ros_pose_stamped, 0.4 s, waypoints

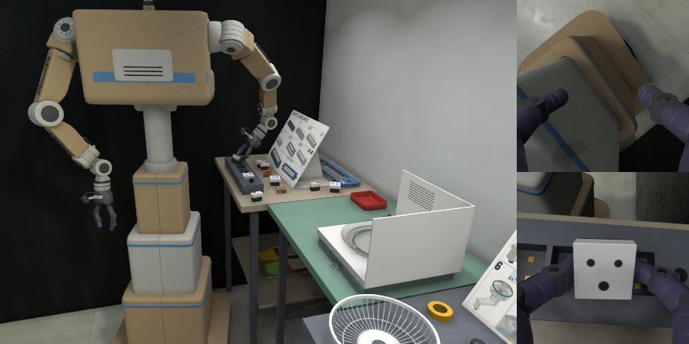R 328 -290 915, -17 62 -76, 96 28 1, 37, tips 0 -26 146, 0 28 146. L -56 224 757, -18 -2 -98, 53 84 -11, 58, tips 0 38 146, 0 -37 147. Base. Camera -1364 -357 1454, 94 -2 -34, -1 -100 1
right_pose: {position: {x: 0.3278, y: -0.2898, z: 0.9153}, orientation: {x: -0.562, y: -0.752, z: -0.211, w: 0.272}}
right_gripper: {position: 0.0373}
right_thumb: {thumb_x: 0.0000, thumb_y: -0.0261, thumb_z: 0.1455}
right_index: {index_x: 0.0000, index_y: 0.0279, index_z: 0.1464}
left_pose: {position: {x: -0.0556, y: 0.2245, z: 0.7569}, orientation: {x: -0.280, y: -0.956, z: 0.035, w: 0.082}}
left_gripper: {position: 0.0581}
left_thumb: {thumb_x: 0.0000, thumb_y: 0.0377, thumb_z: 0.1463}
left_index: {index_x: 0.0000, index_y: -0.0370, index_z: 0.1467}
base: {forward: 0.0000, left: 0.0000, turn_left: 0.000}

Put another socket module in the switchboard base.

right_pose: {position: {x: 0.3281, y: -0.2905, z: 0.9178}, orientation: {x: -0.567, y: -0.749, z: -0.189, w: 0.287}}
right_gripper: {position: 0.0225}
right_thumb: {thumb_x: 0.0000, thumb_y: 0.0115, thumb_z: 0.1259}
right_index: {index_x: 0.0000, index_y: -0.0246, index_z: 0.1139}
left_pose: {position: {x: -0.0553, y: 0.2245, z: 0.7569}, orientation: {x: -0.280, y: -0.956, z: 0.035, w: 0.082}}
left_gripper: {position: 0.0588}
left_thumb: {thumb_x: 0.0000, thumb_y: 0.0373, thumb_z: 0.1454}
left_index: {index_x: 0.0000, index_y: -0.0381, index_z: 0.1467}
